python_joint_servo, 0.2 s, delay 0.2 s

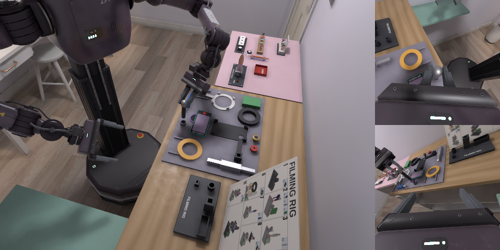R joints 96 88 -148 128 6 6 -102, 380 -164 137, 50 71 -50, 60 -70 -39, 110. L joints 27 64 -39 112 -65 12 -147, 399 149 143, 0 -69 -72, -100 0 -1, 23. Torso joints 782. Base. Camera 911 -360 833, -45 48 -75, 70 71 3
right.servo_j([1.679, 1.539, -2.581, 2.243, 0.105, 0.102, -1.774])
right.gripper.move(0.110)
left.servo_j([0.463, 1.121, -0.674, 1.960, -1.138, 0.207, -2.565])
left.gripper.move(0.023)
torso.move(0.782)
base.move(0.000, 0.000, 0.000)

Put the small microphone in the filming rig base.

right.servo_j([1.679, 1.537, -2.581, 2.241, 0.105, 0.102, -1.772])
left.servo_j([0.617, 0.939, -0.691, 1.890, -1.164, -0.014, -2.285])
left.gripper.move(0.011)
